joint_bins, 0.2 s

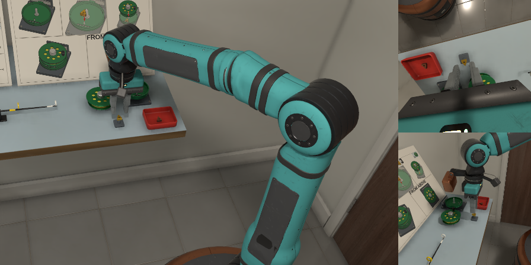R joints -52 -3 113 0 69 29, 397 435 59, 0 0 -100, -39 92 0, 24. Camera -626 282 1030, 71 -6 -70, 8 -98 16

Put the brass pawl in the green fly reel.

128 129 131 128 123 128 55
